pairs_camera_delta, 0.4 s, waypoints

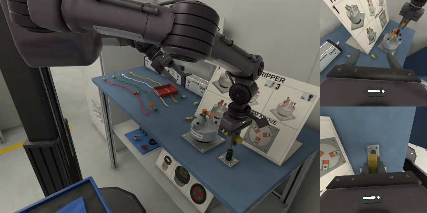R 251 130 751, 1 85 53, -82 31 -49, 17. L 78 -132 952, 71 70 1, -45 46 -77, 80. Base. Camera 581, 0 -86 -51

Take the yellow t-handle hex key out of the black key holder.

R: position x=+0 y=-47 z=-30 rotation rx=+0.0 ry=+0.1 rz=-0.1 grip=-17 | L: position x=+0 y=+0 z=-1 rotation rx=+0.1 ry=+0.0 rz=+0.0 | base forward=+0 left=+0 turn_left=+0.0
